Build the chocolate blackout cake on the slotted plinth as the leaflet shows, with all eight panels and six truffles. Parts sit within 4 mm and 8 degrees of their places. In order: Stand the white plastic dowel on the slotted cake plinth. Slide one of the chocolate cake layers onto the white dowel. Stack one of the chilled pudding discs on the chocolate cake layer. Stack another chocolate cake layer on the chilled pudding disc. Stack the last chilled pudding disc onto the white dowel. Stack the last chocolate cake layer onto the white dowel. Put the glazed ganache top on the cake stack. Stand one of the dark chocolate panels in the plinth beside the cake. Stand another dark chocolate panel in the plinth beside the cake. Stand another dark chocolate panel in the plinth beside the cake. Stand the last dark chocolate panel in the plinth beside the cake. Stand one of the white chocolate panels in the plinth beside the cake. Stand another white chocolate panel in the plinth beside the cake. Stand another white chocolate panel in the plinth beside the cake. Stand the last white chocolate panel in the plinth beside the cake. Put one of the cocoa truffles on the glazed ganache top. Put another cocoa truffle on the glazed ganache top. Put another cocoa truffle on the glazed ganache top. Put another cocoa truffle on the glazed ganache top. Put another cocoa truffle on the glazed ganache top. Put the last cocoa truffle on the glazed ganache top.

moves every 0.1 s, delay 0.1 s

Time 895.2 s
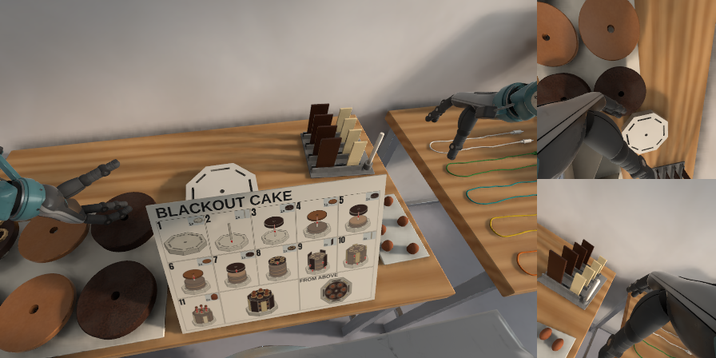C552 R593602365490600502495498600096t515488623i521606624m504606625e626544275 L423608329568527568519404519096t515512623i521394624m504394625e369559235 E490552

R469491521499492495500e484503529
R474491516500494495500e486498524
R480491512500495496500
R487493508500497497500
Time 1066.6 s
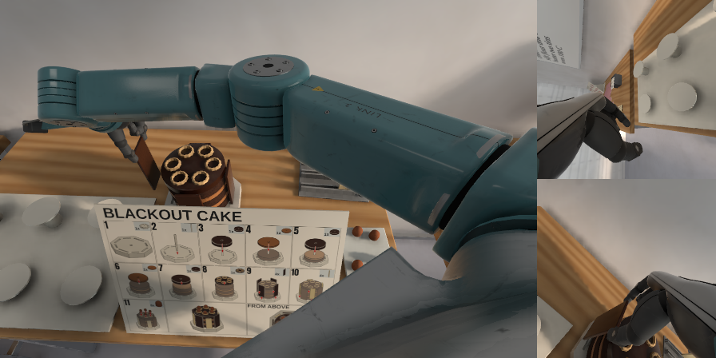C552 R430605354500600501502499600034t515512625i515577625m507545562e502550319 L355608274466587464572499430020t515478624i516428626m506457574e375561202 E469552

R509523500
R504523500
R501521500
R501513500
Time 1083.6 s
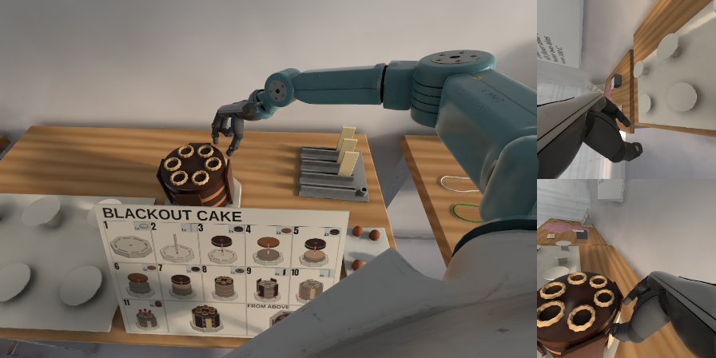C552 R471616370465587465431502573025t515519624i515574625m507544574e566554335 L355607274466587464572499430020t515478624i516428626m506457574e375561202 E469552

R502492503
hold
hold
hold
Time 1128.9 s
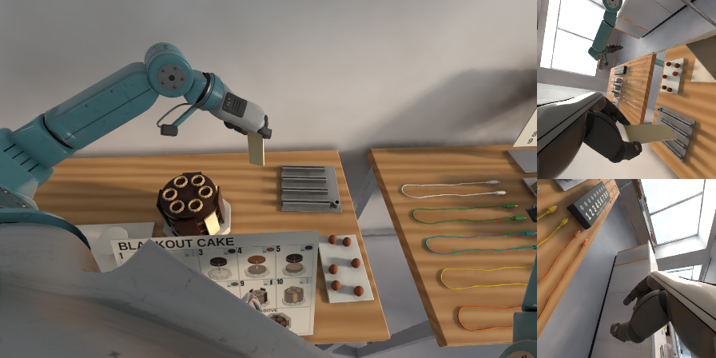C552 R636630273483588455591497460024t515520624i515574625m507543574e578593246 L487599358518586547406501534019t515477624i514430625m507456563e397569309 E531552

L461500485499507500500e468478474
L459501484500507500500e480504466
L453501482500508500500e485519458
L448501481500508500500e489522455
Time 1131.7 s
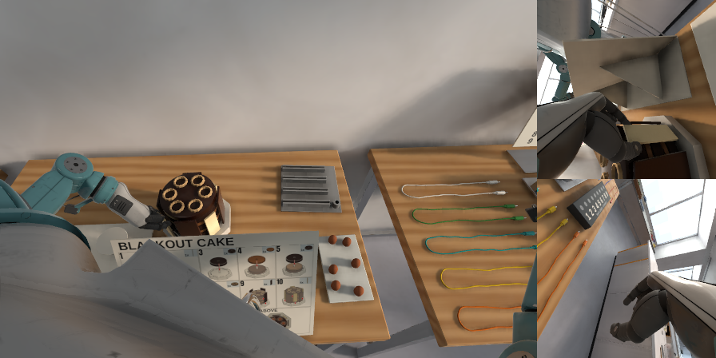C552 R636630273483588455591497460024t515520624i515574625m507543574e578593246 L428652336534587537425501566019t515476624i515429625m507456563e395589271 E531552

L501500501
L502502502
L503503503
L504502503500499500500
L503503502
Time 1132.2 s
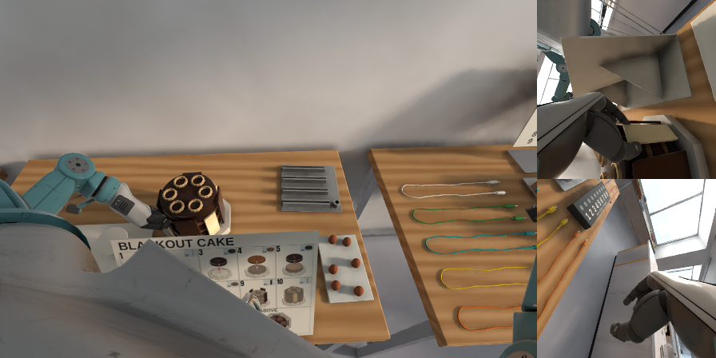C552 R636630273483588455591497460024t515520624i515574625m507543574e578593246 L429653337533587537425501566019t515476624i515429625m507456563e396590272 E531552

L502504501
L500505501
L500505500
L500505500
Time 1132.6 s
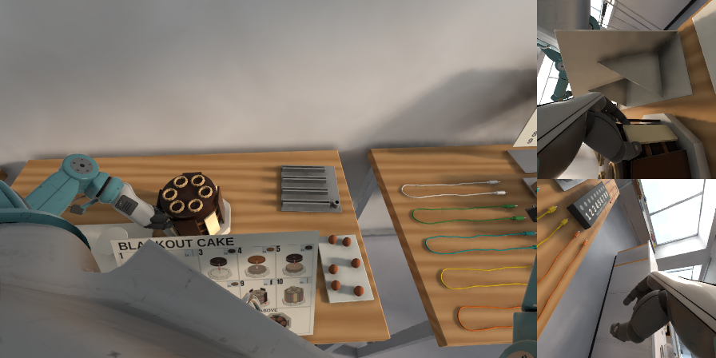C552 R636630273483588455591497460024t515520624i515574625m507543574e578593246 L430654338533587537424501565019t515476624i515429625m507456563e396591272 E531552

L500505500t503484496
L500505500
L500505500499500500500
L500505501
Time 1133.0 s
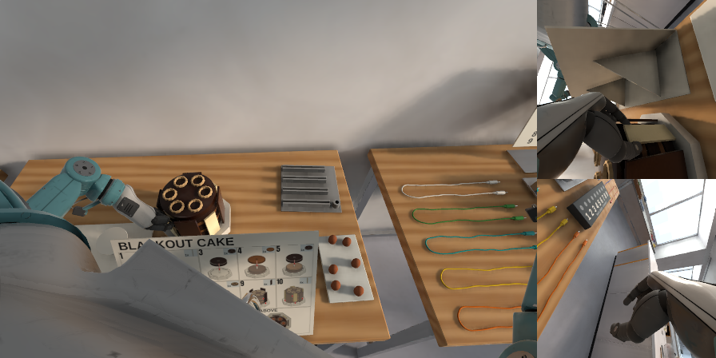C552 R636630273483588455591497460024t515520624i515574625m507543574e578593246 L430657338533587537424501565019t516476624i515429625m507456563e397591273 E531552

L499504501499500500500
L499503501
hold
Lt501485496
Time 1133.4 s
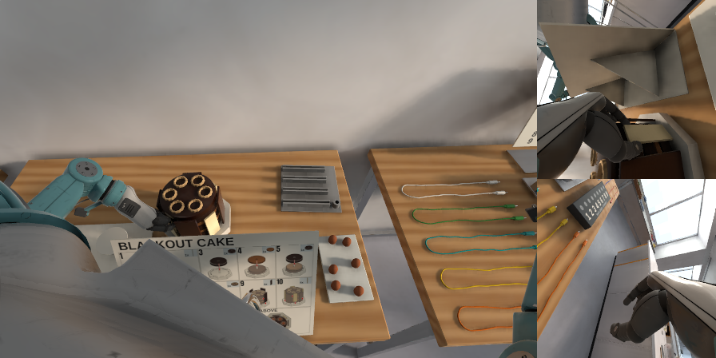C552 R636630273483588455591497460024t515520624i515574625m507543574e578593246 L430658338533587536424502565019t516476624i515429625m507456563e398592274 E531552

hold
Lt500486497i501514497
Lt500494499i500506499
Lt501500500i501500500
Lt501501500i501499500
Lt501502500i501499500
Lt500502500i500499500
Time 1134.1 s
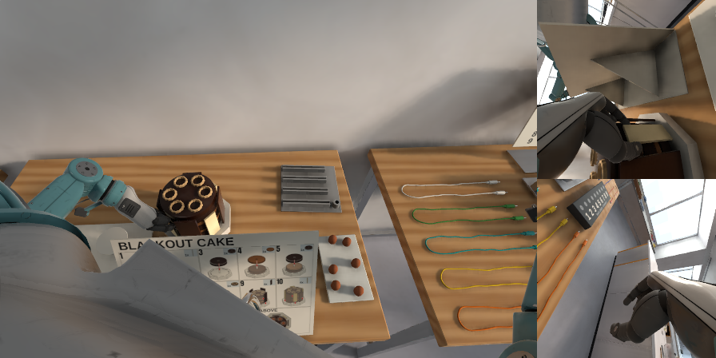C552 R636630273483588455591497460024t515520624i515574625m507543574e578593246 L430658338533587536424502565021t516478624i515427625m507456563e398592274 E531552

Li500499500
hold
L500499500
L500492500m500500502
L500482500t500501500m500501506
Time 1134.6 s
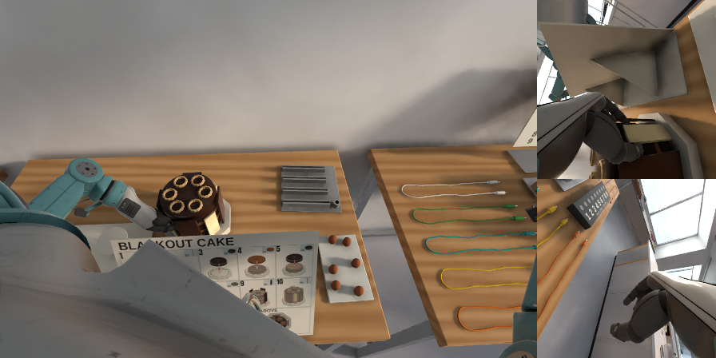C552 R636630273483588455591497460024t515520624i515574625m507543574e578593246 L430658338533587536424502565023t516479624i515426626m507456563e397591274 E531552

L498474498t499501500m500501507
L495470494m500501507
L494470497m500500505
L495471503m500500504
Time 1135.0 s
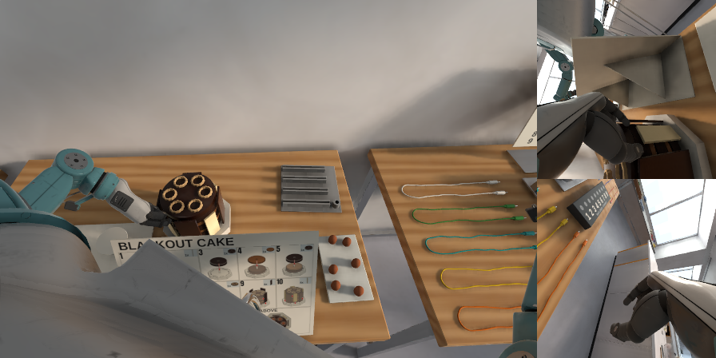C552 R636630273483588455591497460024t515520624i515574625m507543574e578593246 L428647337533587536424502565023t515480624i515426626m507457571e393587270 E531552

L497470513
L498468523
L498465529
L499464531
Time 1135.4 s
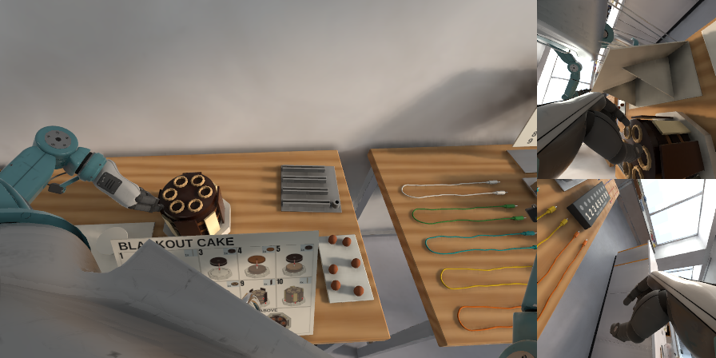C552 R636630273483588455591497460024t515520624i515574625m507543574e578593246 L427633343533587536424502565024t515480624i515426626m507457574e390583277 E531552

L499468526e496484527
L499476520
L500486511
L500494505
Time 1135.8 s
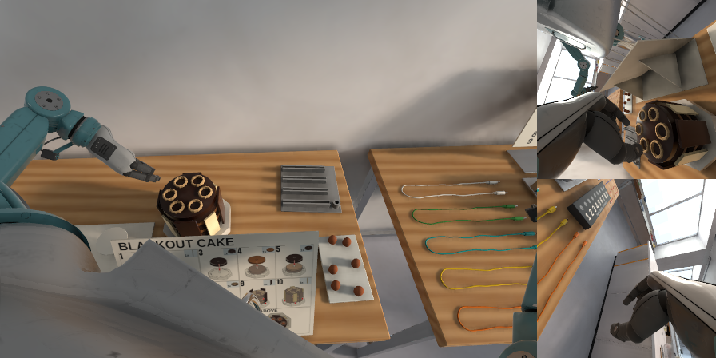C552 R636630273483588455591497460024t515520624i515574625m507543574e578593246 L426622353533587536424502565024t515480624i515426626m507457574e389578286 E531552

L500499501
hold
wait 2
B500501502
B498502511
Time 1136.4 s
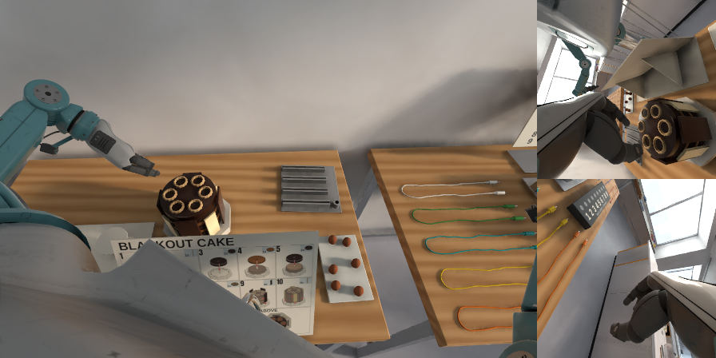C552 R636630273483588455591497460024t515520624i515574625m507543574e578593246 L426621354533587536424502565024t515480624i515426626m507457574e389578286 E531552

B494505525
B491508540
B489511553
B486513562
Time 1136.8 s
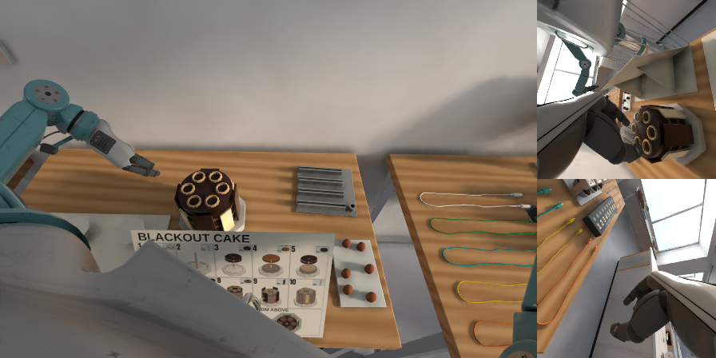C552 R636630273483588455591497460024t515520624i515574625m507543574e578593246 L426621354533587536424502565024t515480624i515426626m507457574e389578286 E531552

B485514568
B485514570
B485514569
B486513563
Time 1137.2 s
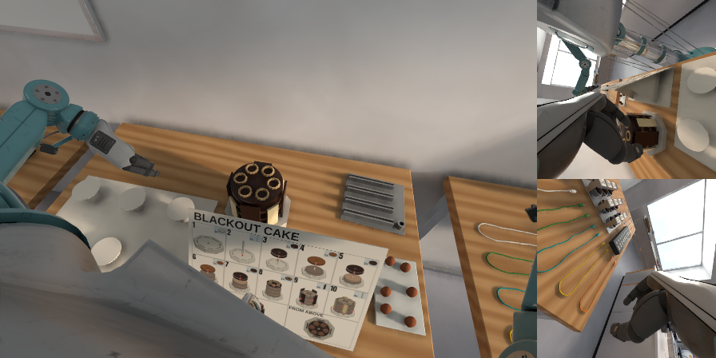C552 R636630273483588455591497460024t515520624i515574625m507543574e578593246 L426621354533587536424502565024t515480624i515426626m507457574e389578286 E531552

B488511554
B491509542
B494506527
B498502512
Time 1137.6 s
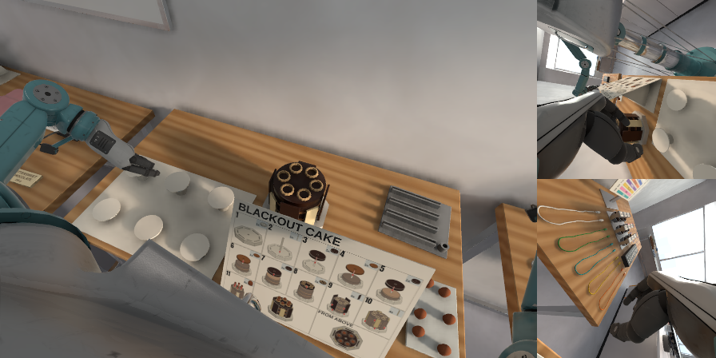C552 R636630273483588455591497460024t515520624i515574625m507543574e579593246 L427621354533587536424502565024t515480624i515426626m507457574e390578287 E531552

B499502509
B499505519
B497510535
B495514549
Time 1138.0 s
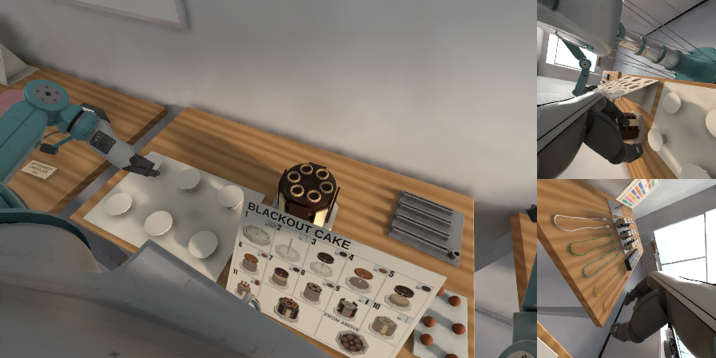C552 R636631273483588455591497460024t515520624i515574625m507543574e577593246 L426621354533587536424502565024t515480624i515426626m507457574e388578286 E531552

B494517560
B493518567
B492519570
B492519570
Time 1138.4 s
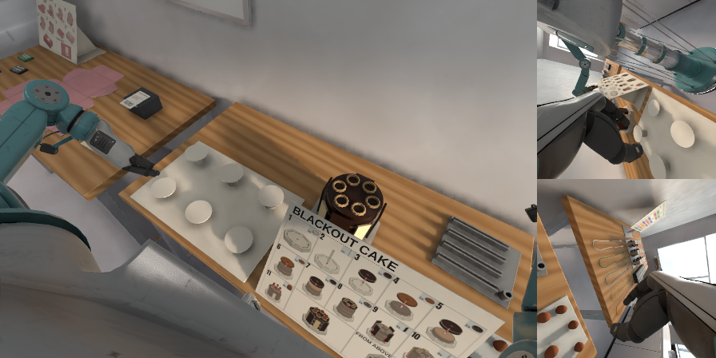C552 R636630273483588455591497460024t515520624i515574625m507543574e578593246 L426621354533587536424502565024t515480624i515426626m507457574e389578286 E531552

B493518567
B494516559
B495513549
B497509536
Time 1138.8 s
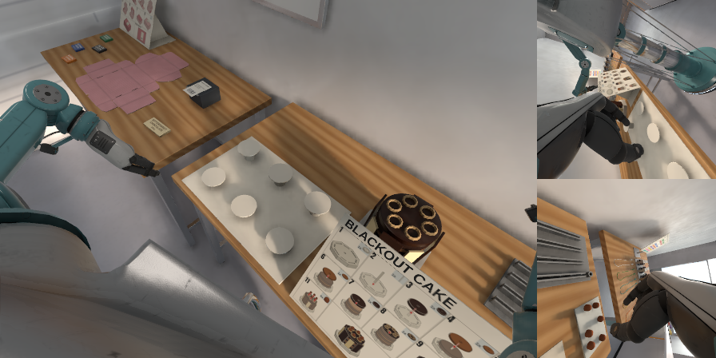C552 R636630273483588455591497460024t515520624i515574625m507543574e579593246 L427621354533587536424502565024t515480624i515426626m507457574e390578286 E531552

B498505521
hold
hold
hold
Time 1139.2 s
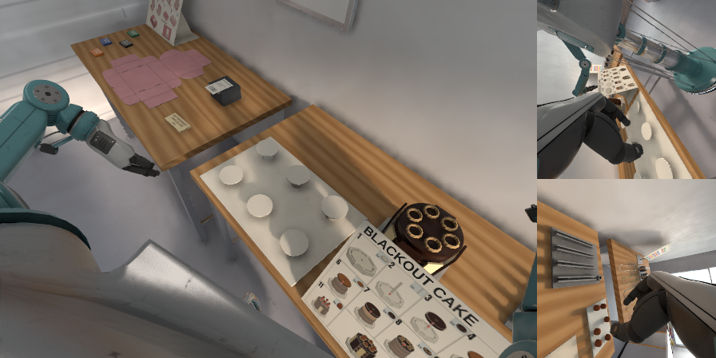C552 R636630273483588455591497460024t515520624i515574625m507543574e578593246 L427621354533587536424502565024t515480624i515426626m507457574e389578286 E531552

hold
hold
hold
E489500
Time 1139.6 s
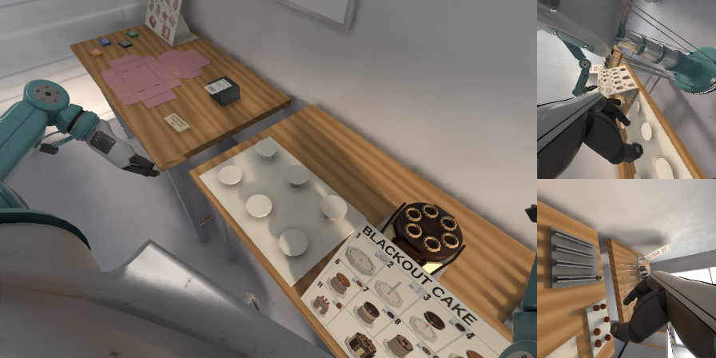C552 R636630273483588455591497460024t515520624i515574625m507543574e578593246 L427621354533587536424502565024t515480624i515426626m507457574e389578286 E531552

E466500
E435500
E403500
E376500
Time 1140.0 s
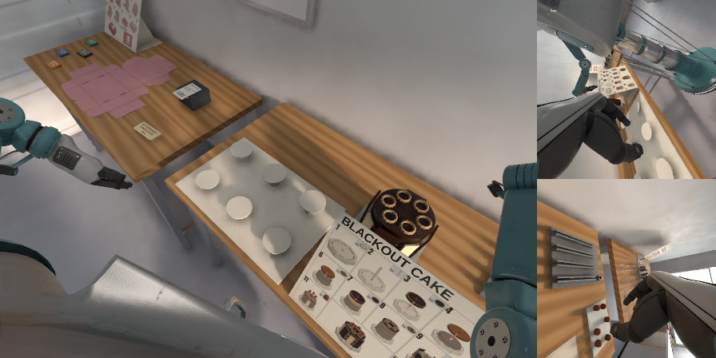C552 R623630303494588452598497481024t515520624i515574625m507543574e573593263 L401621334524587542411502546024t515480624i515426626m507457574e380578260 E518552

E356500
E346500
E347500
E357500
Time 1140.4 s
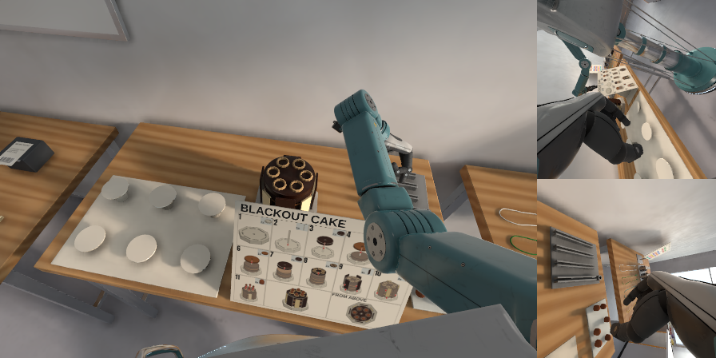C552 R555630363524588458590497544024t515520624i515574625m507543574e539593301 L358621255494587548401502484024t515480624i515426626m507457574e386578183 E481552

E377500
E406500
E440500
hold
